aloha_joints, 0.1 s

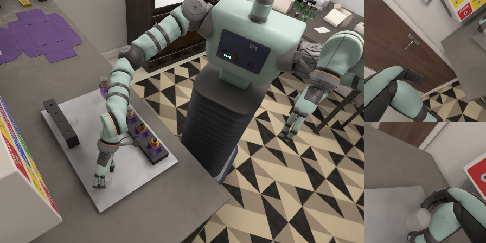R joints 68 36 -54 60 67 -62 46, 688 -178 40, 0 0 -100, 99 16 0, 47, tips 13 10 104, 20 69 105, 5 69 105. L joints 99 90 -53 132 123 -106 101, 414 228 354, 0 0 -100, -100 0 0, 81, tips 13 10 103, 18 -89 104, 3 -90 105. Torso joints 228. Base. Camera 905 119 784, -60 -22 -77, -49 86 14
[1.722, 1.577, -0.919, 2.300, 2.146, -1.845, 1.760, 1.00, 0.013, 0.010, 0.103, 0.018, -0.089, 0.104, 0.003, -0.090, 0.105, 1.191, 0.635, -0.938, 1.051, 1.171, -1.087, 0.807, 0.58, 0.013, 0.010, 0.104, 0.020, 0.069, 0.105, 0.005, 0.069, 0.105, 0.228, 0.000, 0.000, 0.000]

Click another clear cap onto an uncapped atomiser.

[1.722, 1.577, -0.919, 2.300, 2.146, -1.845, 1.760, 1.00, 0.013, 0.010, 0.103, 0.018, -0.089, 0.104, 0.003, -0.090, 0.105, 1.191, 0.635, -0.938, 1.049, 1.171, -1.087, 0.807, 0.47, 0.013, 0.015, 0.104, 0.020, 0.064, 0.105, 0.005, 0.064, 0.105, 0.228, 0.000, 0.000, 0.000]
